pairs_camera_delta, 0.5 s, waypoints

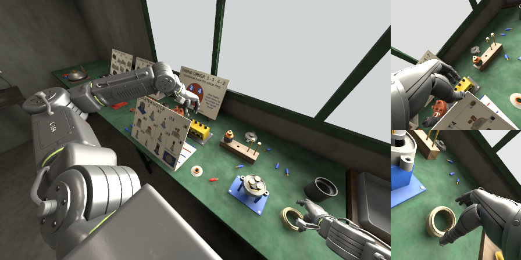R 402 329 498, 0 71 70, 49 -61 62, 81, tips 12 -10 103, 20 89 104, 5 89 105, -8 34 55, -18 32 50. L -18 -76 565, 0 71 70, -76 46 -46, 25, tips 13 -21 104, 20 -58 105, 5 -58 105, -8 -34 56, -18 -33 50. Base. Camera 661, 0 -71 -70

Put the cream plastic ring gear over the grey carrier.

R: position x=+0 y=+34 z=+35 grip=-1 thumb thumb_x=+0 thumb_y=+0 thumb_z=+0 index index_x=+0 index_y=+0 index_z=+0 middle middle_x=+0 middle_y=+0 middle_z=+0 ring ring_x=+0 ring_y=+0 ring_z=+0 little little_x=+0 little_y=+0 little_z=-1 | L: position x=+0 y=+0 z=+0 grip=-1 thumb thumb_x=+0 thumb_y=+0 thumb_z=+0 index index_x=+0 index_y=+0 index_z=+0 middle middle_x=+0 middle_y=+1 middle_z=+0 ring ring_x=+0 ring_y=+0 ring_z=+0 little little_x=+0 little_y=+0 little_z=-1 | base forward=+0 left=+0 turn_left=+0.0
